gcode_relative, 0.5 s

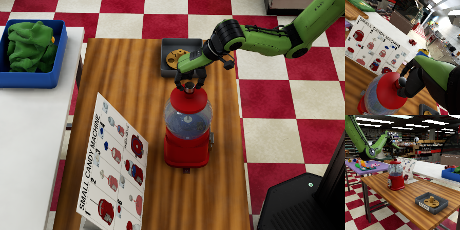R 516 -279 325, 0 0 -100, 89 -46 0, 20, tips 10 22 125, 20 71 125, 6 44 69, -10 42 61. Base. Camera 991 616 1406, -27 -58 -77, -91 41 1

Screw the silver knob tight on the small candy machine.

G91 G1 X0.0 Y0.0 Z0.0 A0.0 B0.0 C0.0 S0.4
M100 (thumb) 2.6 16.5 -0.7
M100 (index) 0.1 -16.1 -2.4
